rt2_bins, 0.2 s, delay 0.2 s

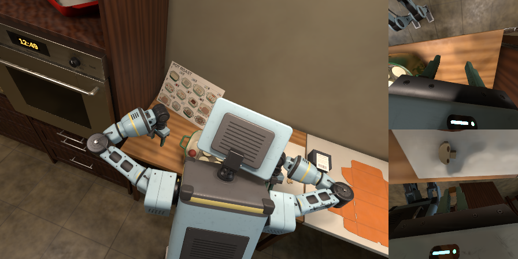R 242 -307 941, -46 -2 -89, 3 -100 1, 15. L 380 328 1031, -6 4 -100, 56 83 0, 60. Base. Camera -362 202 2081, 63 -5 -77, 11 -98 15

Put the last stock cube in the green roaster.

0 139 166 142 125 124 93 225 128 128 128 128 128 128 116 128 128 128
